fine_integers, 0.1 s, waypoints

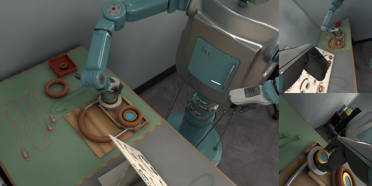R 457 -259 42, 0 0 -100, -100 -1 0, 48, tips 16 17 124, 21 80 125, 4 79 124. L 386 202 308, 0 0 -100, -57 82 0, 0, tips 21 -44 80, 18 -45 123, 6 -44 75. Base. Camera 1004 285 969, -53 -38 -75, -67 73 10
45721,-25875,4226,22348,-22056,-22,4788,1582,1686,12398,2084,8015,12520,401,7933,12448,38589,20163,30829,-9344,29968,44,0,2107,-4366,8041,1767,-4503,12350,589,-4378,7473,0,0,0

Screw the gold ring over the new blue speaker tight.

45708,-25859,4256,21569,-22828,-32,3379,1962,5986,10855,1990,4898,11734,436,6529,12125,38577,20164,30834,-9344,29969,42,0,2118,-4419,8117,1704,-4720,12384,590,-4376,7486,42,-1,0
